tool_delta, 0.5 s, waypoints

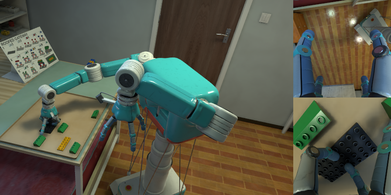R -421 930 1011, 0 100 -2, -99 0 14, 19, tips 0 -16 111, 96 0 109, 0 16 111, -95 0 110. L -3 522 566, 0 100 -1, -47 0 88, 126, tips 0 73 123, 73 0 123, 0 -73 123, -73 0 123. Base. Camera 1702, 8 55 83, 99 -14 0

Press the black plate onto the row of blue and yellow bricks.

R499499502500498500481t500507500i499500500m500497500r498500499 L500500500 B500500500
